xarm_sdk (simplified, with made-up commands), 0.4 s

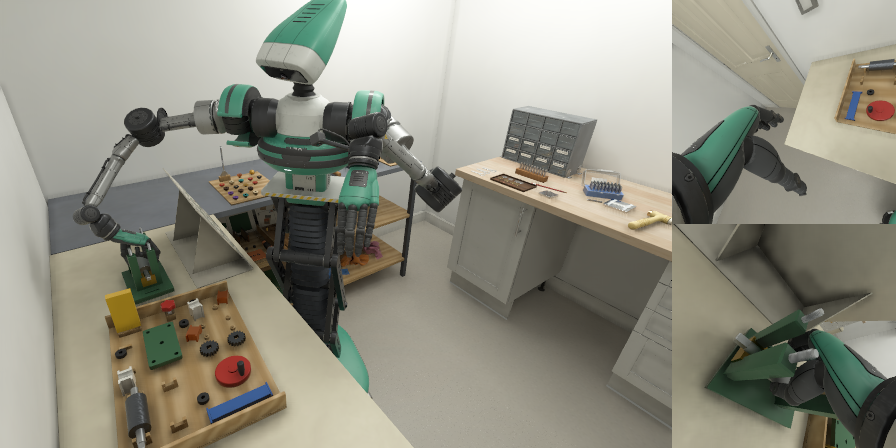R 305 -458 926, 15 14 -98, -72 69 -1, 35, tips 16 22 125, 25 71 125, 6 72 125, -10 43 56, -22 42 51. L 496 225 1234, 0 0 -100, -100 0 0, 96, tips 15 12 123, 21 -106 124, 4 -106 125, -13 -107 122, -28 -104 102. Base. Camera 1167 323 1631, -86 -16 -48, -19 98 2
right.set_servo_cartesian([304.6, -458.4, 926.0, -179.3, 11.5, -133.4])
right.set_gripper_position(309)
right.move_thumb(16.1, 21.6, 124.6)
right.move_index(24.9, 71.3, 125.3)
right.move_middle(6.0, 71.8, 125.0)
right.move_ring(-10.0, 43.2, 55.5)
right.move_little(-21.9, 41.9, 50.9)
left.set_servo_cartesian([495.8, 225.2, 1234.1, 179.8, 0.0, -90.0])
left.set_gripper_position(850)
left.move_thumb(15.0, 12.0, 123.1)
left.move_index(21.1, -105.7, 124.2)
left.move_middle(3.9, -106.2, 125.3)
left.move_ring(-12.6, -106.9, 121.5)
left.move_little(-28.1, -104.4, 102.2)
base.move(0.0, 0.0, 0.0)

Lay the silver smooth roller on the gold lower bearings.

right.set_servo_cartesian([303.0, -457.5, 926.2, -179.4, 11.5, -133.5])
right.set_gripper_position(281)
right.move_thumb(16.5, 21.0, 124.6)
right.move_index(24.8, 71.3, 125.3)
right.move_middle(6.1, 71.8, 125.0)
right.move_ring(-10.2, 43.5, 55.2)
right.move_little(-21.5, 41.7, 51.3)
left.set_servo_cartesian([495.1, 226.5, 1234.2, 179.9, 0.0, -90.0])
base.move(-0.1, -0.1, 0.0)
